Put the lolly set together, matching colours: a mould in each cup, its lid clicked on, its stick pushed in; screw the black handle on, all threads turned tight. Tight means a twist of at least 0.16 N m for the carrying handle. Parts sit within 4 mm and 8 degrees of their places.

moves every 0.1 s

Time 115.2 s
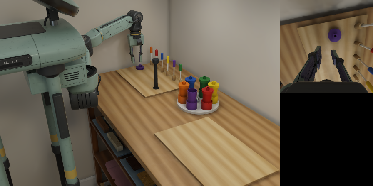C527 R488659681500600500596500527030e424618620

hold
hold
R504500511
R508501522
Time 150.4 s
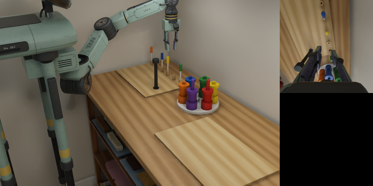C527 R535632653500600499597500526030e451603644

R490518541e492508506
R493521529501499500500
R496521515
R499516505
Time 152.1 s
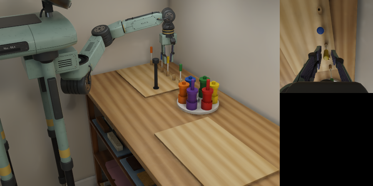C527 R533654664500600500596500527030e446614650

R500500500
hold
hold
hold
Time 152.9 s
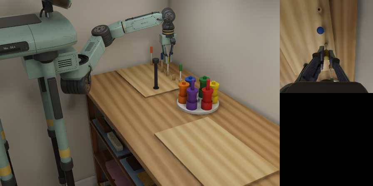C527 R533654664500600500596500527013e446614650

R501469499
R504459495
R509461490e516480488
R519467479e523480485
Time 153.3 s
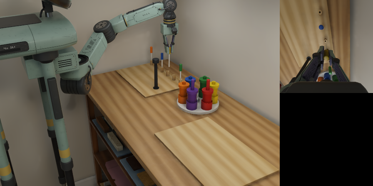C527 R535638661500600500596500527013e450607647

R528474468e530484483
R534482460e533490483
R535488458e533492482
R535490455e533493480
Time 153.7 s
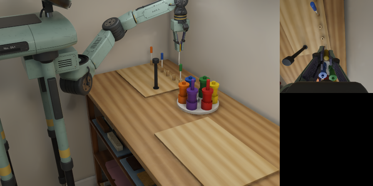C527 R548630644500600500596500527013e462602639

R534491453e532494479
R532491454e531494478
R531491453e531495476
R529492452e530495474
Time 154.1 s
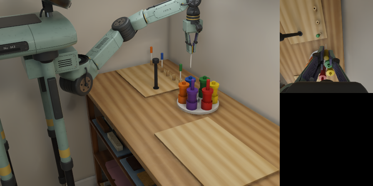C527 R561627624500600500596500527013e475600629

R529492450e530495470
R527491450e528496469
R526490450e528496466
R525491449e528496463
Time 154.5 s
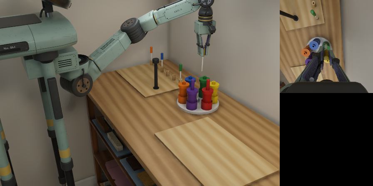C527 R571623603500600500596500527013e487598615

R523492449e526497461
R520493452e523498462
R518494456e520499463
R512501469
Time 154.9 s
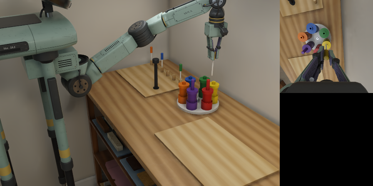C527 R578620583500600500596500527013e497597598

R506508484
R502509495
R501505499
R500502500
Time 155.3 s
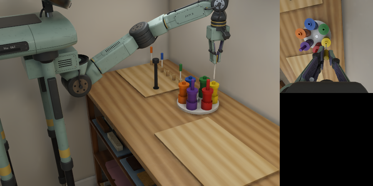C527 R579623581500600500596500527013e498598597

hold
hold
hold
R500506501
R500512501
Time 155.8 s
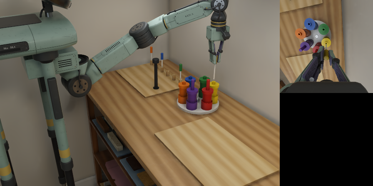C527 R579624581500600500596500527013e498599598

R500516501
R500517500
R500524500
R500533500e497512517
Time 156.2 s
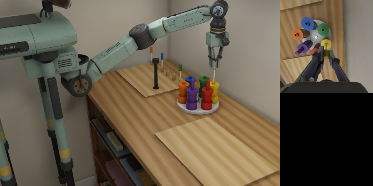C527 R579632581500600500596499527013e497602603

R500536500e496513517
R500532500e498512514
R500523500
R500516500
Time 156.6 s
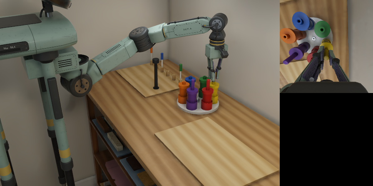C527 R579645581500600500596500527013e496607609

hold
R500502500
hold
hold
R500502500499500501513
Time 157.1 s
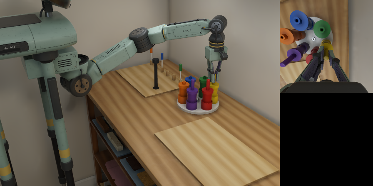C527 R579646581500600500596500527013e496608610

hold
R500502500500500500500
hold
hold
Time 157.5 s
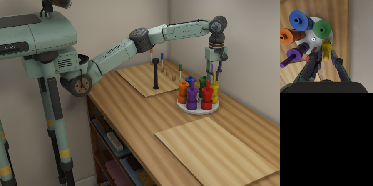C527 R579647581500600500596500527026e496608610

hold
R500491499500500500504
R500475499
R499463502
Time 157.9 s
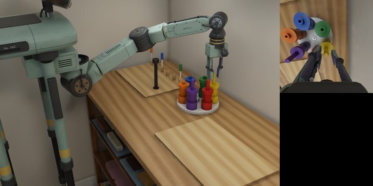C527 R579640581500600500596500527030e496607608

R496461507
R490467517500499500500e492483498
R482476531e483485514
R475487543500498500500e475491529
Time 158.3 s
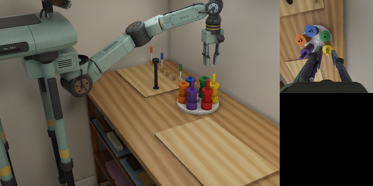C527 R574628590500600500596500528030e493600608

R472495549500498500500e471496536
R471500551500498501500e469499535
R471502550500498501500e469501532
R470502550500498501500e469502530
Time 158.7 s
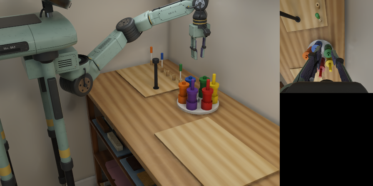C527 R563628611500600500595500531030e481599623

R470502551500498500500e468502528
R470502550500498500500e469502524
R471503550500498501500e471503520
R471502551500498501500e473503518
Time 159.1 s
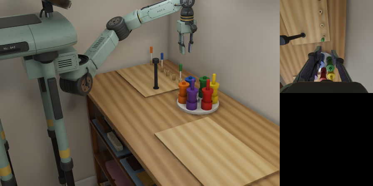C527 R551629633500600500594500534030e468600634

R471502550500498500500e474504517
R470502550500498500500e474503514
R471502550500498501500e477504511
R471502550501498501500e480501509
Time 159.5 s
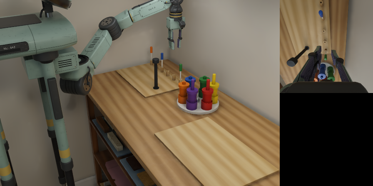C527 R540629654500600499593500536030e458602641

R471502550501497500500
R470502550
R470502551500498500500
R471503550500498500500e492503505
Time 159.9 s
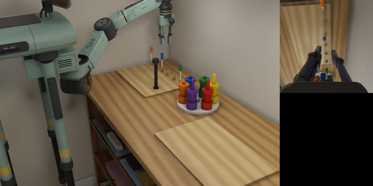C527 R528630675500600499592500539030e451603644

R471502550501498501500e495499501
R471502551501498500500
R471503550501498500500
R472510548500498500500
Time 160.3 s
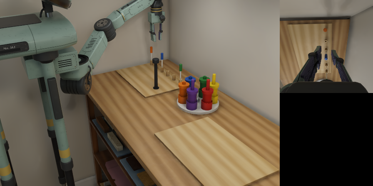C527 R517632697500600499591500542030e451604645

R475516543501498501500
R482521532
R490522519501499500500
R497518508
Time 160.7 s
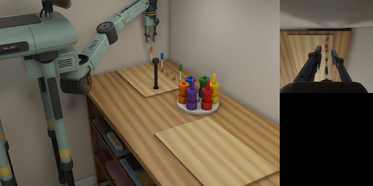C527 R511640708500600499590500543030e453609646

R500511502
R501505500
hold
hold
hold
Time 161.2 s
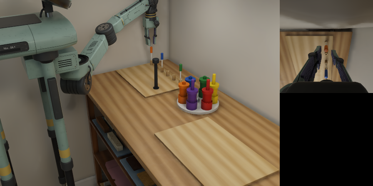C527 R511642708500600500590500544030e451610647

R500514499e491503505
R501527499
R500532500
R501525500500500500500
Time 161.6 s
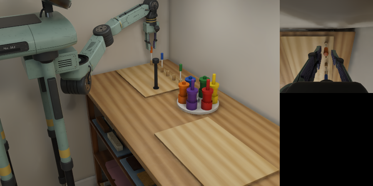C527 R511650708500600500590500543030e447614650

R500513500
R500504500
hold
R500500500500500500480
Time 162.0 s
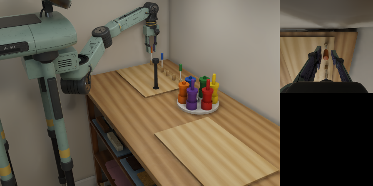C527 R511654708500600500590500544030e445616651

R500500500
hold
hold
hold
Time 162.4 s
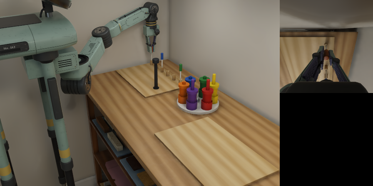C527 R511654708500600500590500543014e445616651

hold
hold
R500500500500500500496
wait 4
R500484500
R500469499
